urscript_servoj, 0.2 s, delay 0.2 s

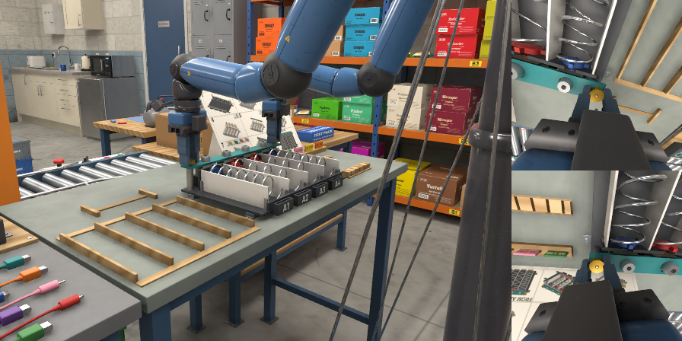R joints 4 14 86 0 -100 168, 525 -247 950, 0 0 -100, -14 99 0, 26. L joints -12 24 72 0 -96 -168, 570 111 951, 0 0 -100, 0 100 0, 26. Torso joints 830. Base. Camera -141 920 1219, 51 -82 -27, -85 -53 1
servoj([0.0701, 0.2529, 1.4995, 0.0009, -1.7490, 2.9352]) # right
rq_move(185) # right
servoj([-0.2125, 0.4206, 1.2538, -0.0025, -1.6772, -2.9324]) # left
rq_move(185) # left
set_torso([0.830])
set_base([0.000, 0.000, 0.0000])

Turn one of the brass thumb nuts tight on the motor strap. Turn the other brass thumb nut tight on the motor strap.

servoj([0.0698, 0.2537, 1.4975, 0.0009, -1.7481, 2.9398]) # right
rq_move(145) # right
servoj([-0.2139, 0.4191, 1.2552, -0.0027, -1.6767, -2.9369]) # left
rq_move(145) # left
set_base([0.000, 0.000, 0.0001])
